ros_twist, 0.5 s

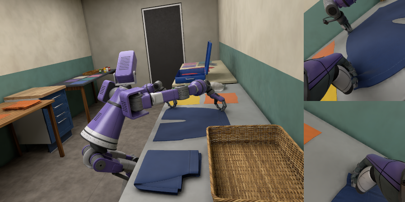R 742 -306 14, -1 0 -100, 48 -88 -1, 0, tips 17 49 117, 21 58 122, 5 64 123, -12 67 122. L 551 54 14, 1 -1 -100, -63 77 -1, 1, tips 17 -45 118, 20 -61 123, 4 -63 122, -12 -66 122. Base. Camera -531 -1358 608, 51 81 -28, 82 -56 -12

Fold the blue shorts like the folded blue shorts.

right_twist: {linear: {x: -0.003, y: 0.009, z: -0.003}, angular: {x: 0.00, y: 0.00, z: 0.00}}
right_gripper: {position: 0.015}
right_thumb: {thumb_x: -0.005, thumb_y: -0.040, thumb_z: 0.019}
right_index: {index_x: 0.001, index_y: 0.021, index_z: 0.010}
right_middle: {middle_x: 0.000, middle_y: 0.004, middle_z: 0.006}
right_ring: {ring_x: 0.000, ring_y: -0.009, ring_z: 0.000}
left_twist: {linear: {x: 0.006, y: -0.007, z: -0.003}, angular: {x: 0.00, y: 0.00, z: 0.00}}
left_gripper: {position: 0.000}
left_thumb: {thumb_x: -0.001, thumb_y: 0.005, thumb_z: 0.007}
left_index: {index_x: 0.001, index_y: 0.002, index_z: 0.001}
left_middle: {middle_x: 0.000, middle_y: 0.006, middle_z: 0.001}
left_ring: {ring_x: 0.000, ring_y: 0.011, ring_z: 0.000}
cmd_vel: {linear: {x: 0.000, y: 0.000}, angular: {z: 0.000}}
